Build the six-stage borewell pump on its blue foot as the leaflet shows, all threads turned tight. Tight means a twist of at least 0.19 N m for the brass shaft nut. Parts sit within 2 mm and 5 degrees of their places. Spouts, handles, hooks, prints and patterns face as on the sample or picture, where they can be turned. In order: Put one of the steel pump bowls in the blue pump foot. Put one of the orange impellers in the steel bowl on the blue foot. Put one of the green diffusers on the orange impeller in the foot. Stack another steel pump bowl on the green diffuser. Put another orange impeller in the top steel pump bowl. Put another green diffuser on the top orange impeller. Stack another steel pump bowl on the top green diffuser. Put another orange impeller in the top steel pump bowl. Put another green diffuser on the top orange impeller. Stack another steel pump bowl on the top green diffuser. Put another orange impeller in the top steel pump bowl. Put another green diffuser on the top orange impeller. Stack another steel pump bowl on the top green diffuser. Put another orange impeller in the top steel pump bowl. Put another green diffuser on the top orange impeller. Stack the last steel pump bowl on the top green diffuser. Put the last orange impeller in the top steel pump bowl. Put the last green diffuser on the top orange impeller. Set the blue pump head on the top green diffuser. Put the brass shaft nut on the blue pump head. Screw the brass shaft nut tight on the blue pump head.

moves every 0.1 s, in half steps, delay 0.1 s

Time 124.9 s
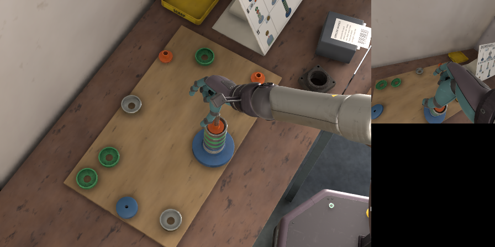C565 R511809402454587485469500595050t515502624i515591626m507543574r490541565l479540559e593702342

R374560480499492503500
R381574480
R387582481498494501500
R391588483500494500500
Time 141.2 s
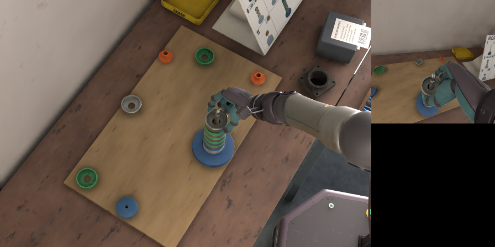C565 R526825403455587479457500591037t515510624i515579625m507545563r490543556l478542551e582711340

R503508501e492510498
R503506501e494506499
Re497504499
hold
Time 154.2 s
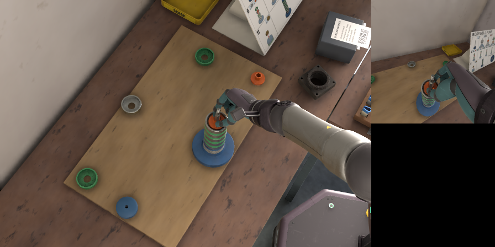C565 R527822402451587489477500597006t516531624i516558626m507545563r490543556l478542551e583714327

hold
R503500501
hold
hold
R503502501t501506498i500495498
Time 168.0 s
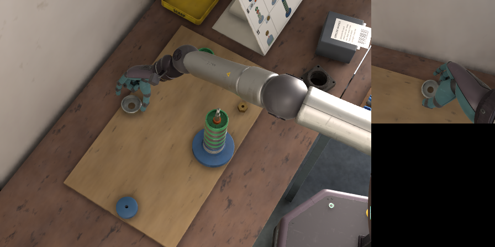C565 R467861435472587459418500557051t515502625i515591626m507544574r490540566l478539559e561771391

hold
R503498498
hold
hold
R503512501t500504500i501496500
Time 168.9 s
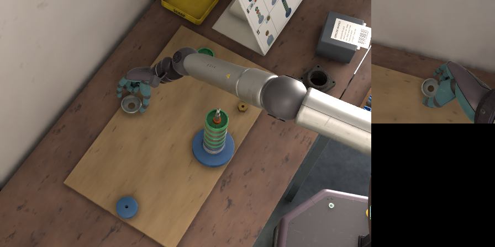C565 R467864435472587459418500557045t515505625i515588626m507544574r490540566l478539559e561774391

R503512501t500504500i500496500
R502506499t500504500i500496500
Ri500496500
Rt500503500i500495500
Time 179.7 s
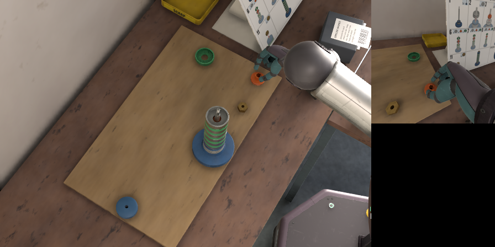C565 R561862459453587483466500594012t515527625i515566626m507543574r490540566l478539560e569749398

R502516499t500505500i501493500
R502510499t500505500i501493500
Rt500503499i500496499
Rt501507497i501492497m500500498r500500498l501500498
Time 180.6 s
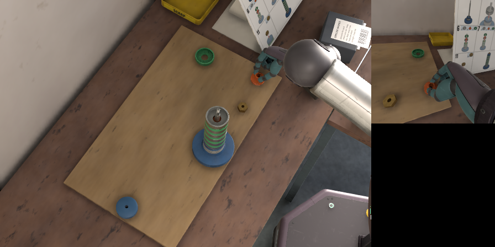C565 R561865459455587478456500590004t515532624i516559626m507543571r490540563l479540557e570753401

Rm500500497r500500497l500500498
Rm500500497r500500497l500500498
hold
R501490497m500500497r500501497l500501498
R501476497
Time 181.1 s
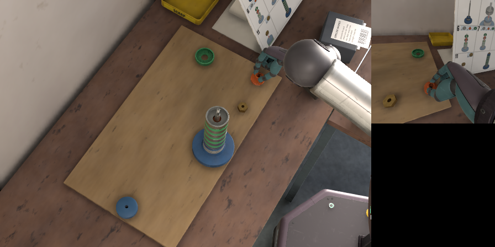C565 R561865459455587478456500590005t515532624i516559626m507544567r490540559l479539554e570753401

R497448492
R492416484m500501498r499501499l500501499e502428460
R482394466500504500500e503406436
R469384446500506500500e504392411
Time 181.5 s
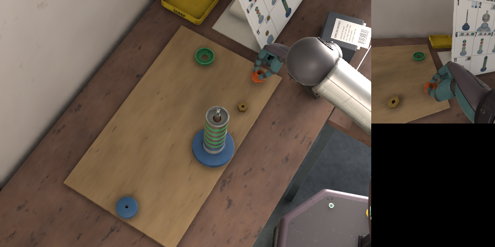C565 R561858458455587478456500590005t515532624i516559626m507544564r490541557l478541552e570747399

R460388428500508500500r500502499l500501499
R453392418500510500500
R450398413500510500500
R448400410500510500500e547394378
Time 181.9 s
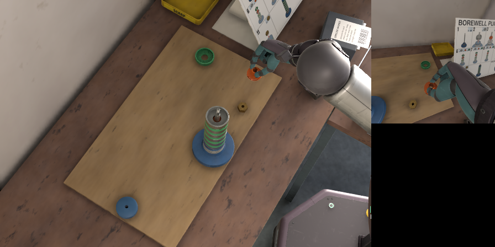C565 R554840448454587480460500592005t515532624i516559626m507545563r490543556l478542551e572728382

R448402407500510500500e561400378
R447404405500510500500e577404385
R448404407498512501500e592410396
R447404408498512501500
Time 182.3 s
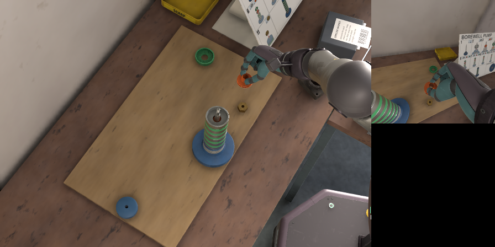C565 R545823433453587484466500594005t515532624i516559626m507545563r490543556l478542551e581711362

R446406407500510500500
R446408407500510500500
R447422408500510500500
R450442413500508500500
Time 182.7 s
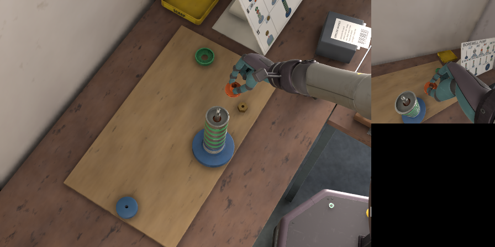C565 R536807417452587487472500596005t515532624i516559626m507545563r490543556l478542551e599698348

R457466428499506498500
R469486446
R482498469
R493502486
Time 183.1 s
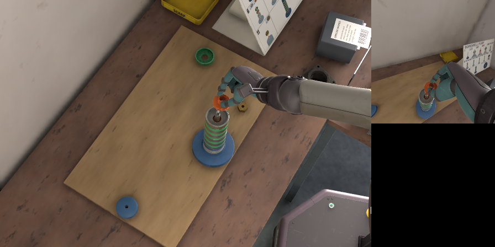C565 R528800404452587488476500597005t515532624i516559626m507545563r490543556l478542551e607695340

hold
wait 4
R504500502
hold
hold
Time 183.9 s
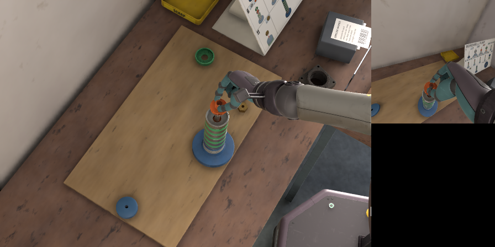C565 R527800402452587488477500597005t515532624i516559626m507545563r490543556l478542551e607696338

hold
R504508502501502502500
R504516502501504502500
R503526501
R503530501500504500500
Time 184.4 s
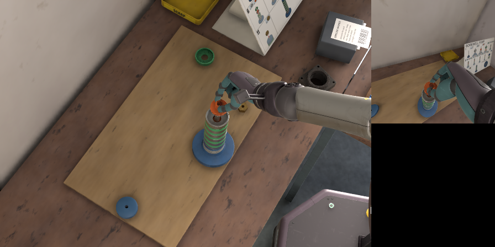C565 R527802402451587489478500598005t515532624i516559626m507545563r490543556l478542551e605697336

R503532501
R504532502
R504528502
R504522502
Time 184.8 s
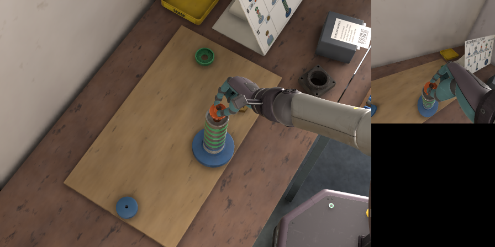C565 R527807402451587490479500598005t515532624i516559626m507545563r490543556l478542551e599701333

R503518501
R501516502e482516490
Re486512493
hold
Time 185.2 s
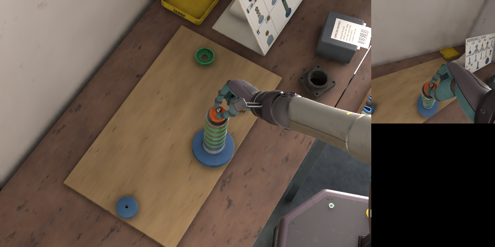C565 R527811402451587490479500598005t515532624i516559626m507545563r490543556l478542551e595704331

R504500502
hold
hold
hold
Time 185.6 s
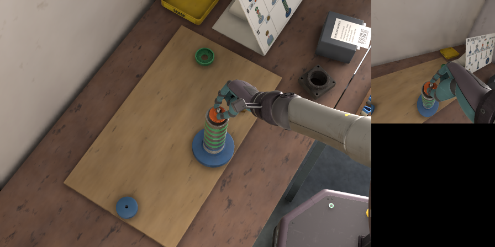C565 R527811402451587490479500598005t515532624i516559626m507545563r490543556l478542551e594704330

R503506501
R503514501
R501520502
R501520502
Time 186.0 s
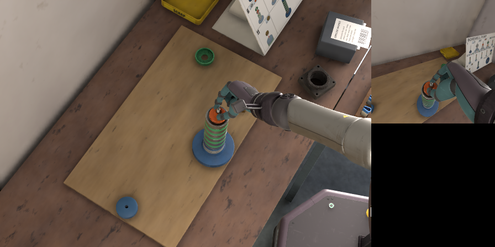C565 R527813402451587490479500598005t515532624i516559626m507545563r490543556l478542551e593705330

R501516502
R503512501t502511497
R504508502
R504506502
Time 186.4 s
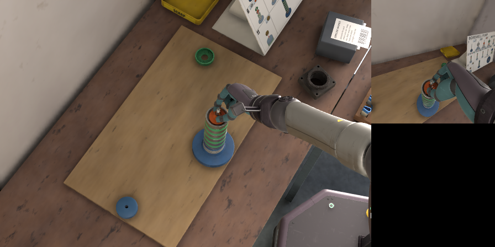C565 R527815402451587490479500598005t515532624i516559626m507545563r490543556l478542551e590708329

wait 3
Rt500506498i501494498
R503502501t499500500i500499500
R503500501t500498500i500502500
R503496501t500496500i499504500
R501488502t500490500i499512500m500500502r500499502l500499501
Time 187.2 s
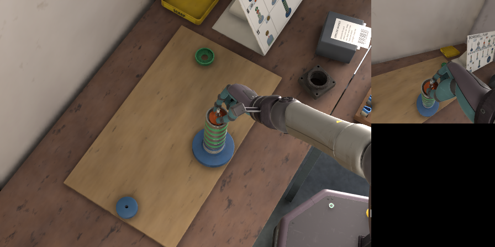C565 R527816402451587490479500598008t516530625i516560626m507545563r490543556l478542551e589709328

R504482502t500479500i500524499m500499505r500497504l501497503
R513480506t500474500i500528499m500499504r500499505l501498506
R527482511t499482500m499499507r500499503l501498505
R546486530m499500506r500501504l500500502e515484519
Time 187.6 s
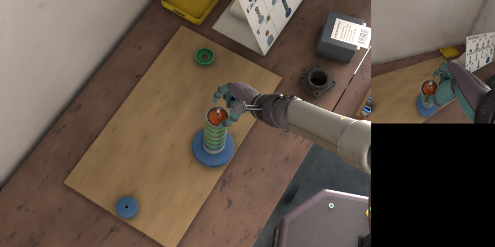C565 R528814403451587490479500598043t516507625i515586625m507544567r490541560l478540555e591707329

R559492550m500500506r500501503l500500502e506486532
R553506577498502501500m500500503r500501503e479500552
R539524599498504501500r500500502
R517540613500506500500l501500502
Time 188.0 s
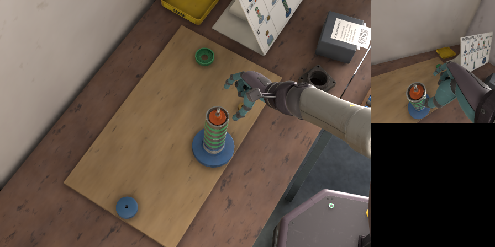C565 R536813412451587490480500598050t515502625i515591625m506543574r490542564l478539558e592704334

R502552619500506500500r500499501
R489560618500506500500r500499501e414568588
R482564615500506500500e419576587
R477568611500508500500r500499501e426582584
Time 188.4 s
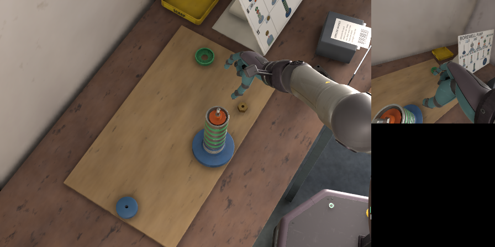C565 R536822431451587491483500598050t514502625i515591625m506543574r490541565l479539559e579712348

R472570610500508500500e439584586
R471572608500508500500e449586586
R468572607500508500500e457586588
R469572606501508502500
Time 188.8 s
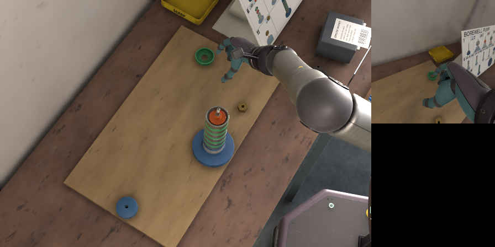C565 R530834450451587493487500599050t515502625i515591625m506543574r490540566l479539559e568726363

R467574603501508502500
R469576599
R471578594500506500500e489590581
R477578575500506500500e491588566
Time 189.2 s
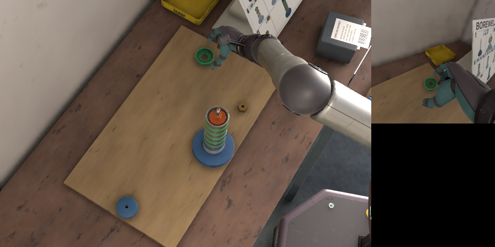C565 R525847467450587495490501600050t515502625i515591625m506543574r490540566l479539559e564740379

R483574554
R491558530
R497542514
R499522503
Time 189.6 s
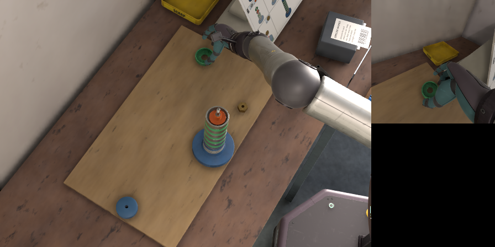C565 R522859476450587496493501600050t515502625i515591625m506543574r490540566l479539559e563753388

hold
hold
hold
hold
hold
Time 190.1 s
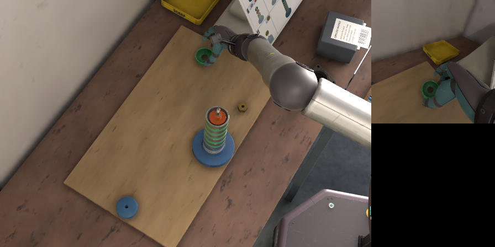C565 R522861477450587496493500600050t515502625i515591625m506543574r490540566l479539559e562756389

hold
R501498497
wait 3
R502514499t501503500i500493501
R501528497
R501538497i500494500
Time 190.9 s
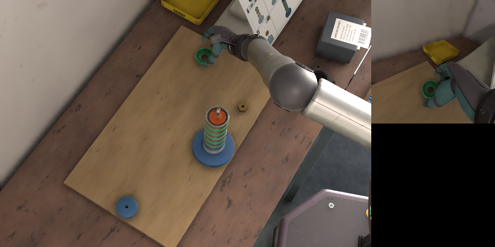C565 R522861476450587496493500600049t515503625i515590625m506543574r490540566l479539559e562756389

R501536497t500503500i500496500
R502526499t500503500i500496500
Rt500503500i500495500
Rt500503500i500495500
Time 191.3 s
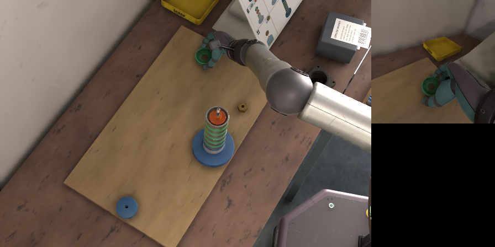C565 R521867476450587496493501600042t515507625i515583626m506543574r490540566l479539559e561762389

R502502499t500503500i500495500
Rt500503500i500495500
Rt500501500i500498500
Rt500505500i501494499m500500499r500500499l500500499
Rt500510499i501490498m500500497r500500497l500500497
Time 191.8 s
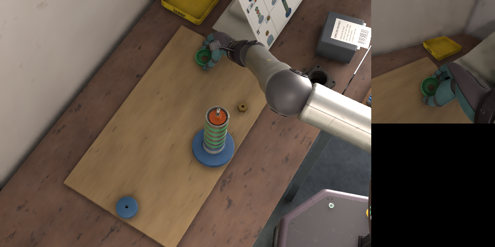C565 R521868476450587496493500600037t515508625i515578626m506543574r490540566l479539559e561763389

Rt500512499i501489498
Rt500513499i501489499m500500497r500500497
Ri501488499m500500497r500500497l501501498
Rm500500497l501501498
R502490499m500500497r500500497l501501498
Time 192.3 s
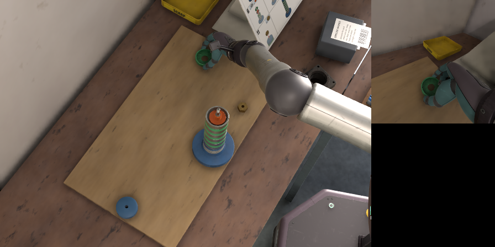C565 R521868476450587496493500600036t515510624i516577625m506543570r490540562l479540556e561763389

R502476499m500500497r500500497l500500498
R502450492e501462487
R505420482500496500500m500500497r500501497l500500498e507430478
R506396465500494500500e512404468
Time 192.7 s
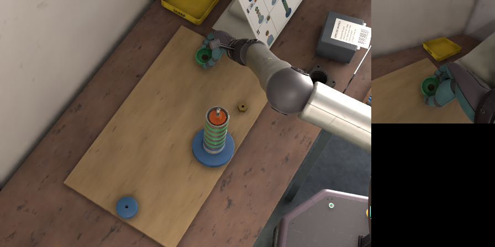C565 R521865476450587496493500600036t515510624i516577626m506543566r490540559l479540553e561760388

R508384447500490500500
R509386427500486500500m500501498r499501499l500501499
R512390416500484500500
R513396407500482500500e535394434
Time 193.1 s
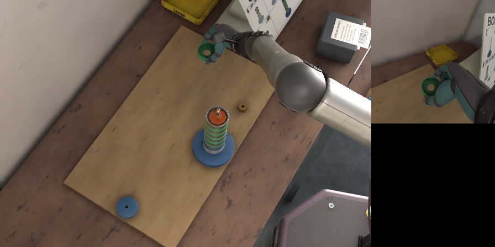C565 R522847468450587494488500599036t515510624i516577626m506544564r490541557l479541552e564743382

R514398405500482500500t501513499r500502499e543396431
R514400402500482500500e553398434
R513400400500482500500e565398438
R513402400498482501500e575400443
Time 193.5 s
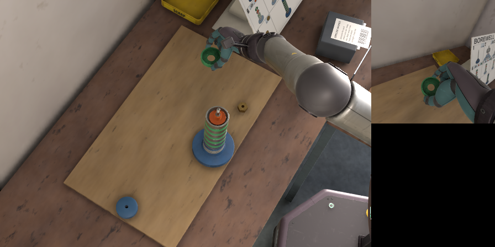C565 R524830453451587490478500598036t515510624i516577626m506545563r490543556l478541551e570725370

R513404400498480501500e586402446
R512408399500480500500
R509412394499480498500
R506422389499480498500
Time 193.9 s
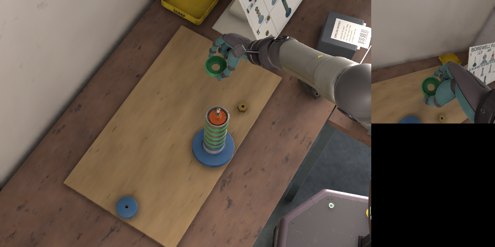C565 R526814435452587484468500595036t515510624i516577626m506545563r490543556l478541551e584708360

R501436382500480500500
R500456383500480500500e582456461
R498480391500484500500
R498498413498488501500
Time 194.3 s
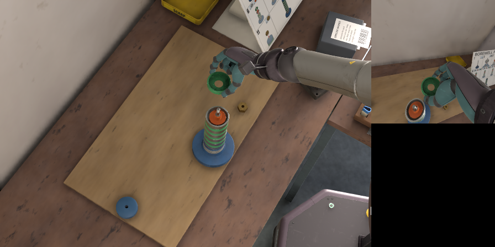C565 R526802416455587479457500591036t515510624i516577626m506545563r490543556l478541551e601697353

R500508438
R503508465t502512499m500501500
hold
hold
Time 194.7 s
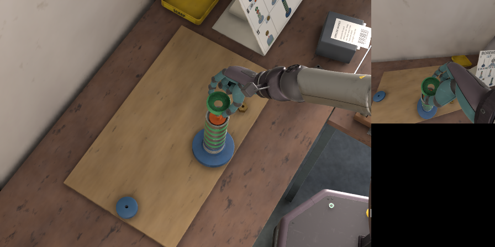C565 R526802404456586476453500588036t515510624i516577626m506545563r490543556l478541551e604695348

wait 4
R503500501
hold
hold
hold
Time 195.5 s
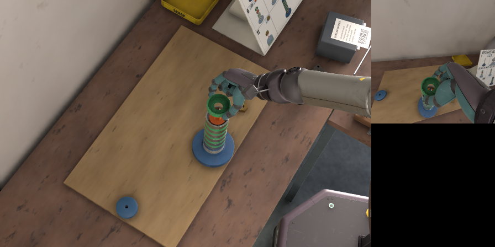C565 R526803403456586476453500588036t516510624i515577626m506545563r490543556l478541551e604695347

R504512502
R504528502
R503544501
R503552501
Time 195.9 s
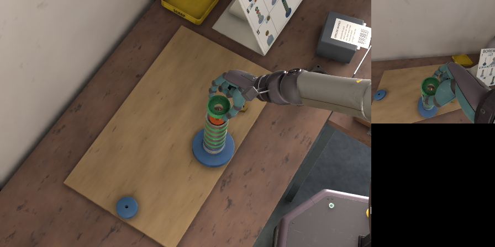C565 R526806403456586476453500588036t516510624i515577626m506545563r490543556l478541551e602697346

R503546501e443538475
R506536501e455532479
R504526499e468524485
R503520501t500512499e475518490
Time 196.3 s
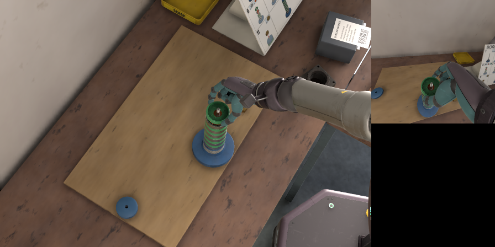C565 R526813403456586476453500588036t516510624i515577626m506545563r490543556l478541551e592703343

R503514501e481514493
R503510501
R503506501
R501504502
